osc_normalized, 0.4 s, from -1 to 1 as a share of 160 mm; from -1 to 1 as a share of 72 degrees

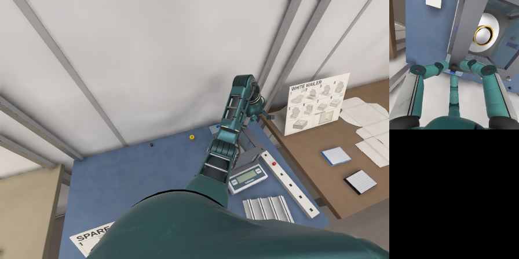R 469 -396 205, 1 1 -100, 16 99 1, 28, tips 0 -22 152, 19 11 152, -19 11 152. Base. Camera 100 -23 781, 56 -18 -81, -30 -95 0

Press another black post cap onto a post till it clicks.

[-0.001, 0.001, 0.036, 0.000, 0.000, 0.000, 0.62, 0.000, 0.000, 0.000, 0.000, 0.000, 0.000, 0.000, 0.000, 0.000, 0.000, 0.000, 0.000]
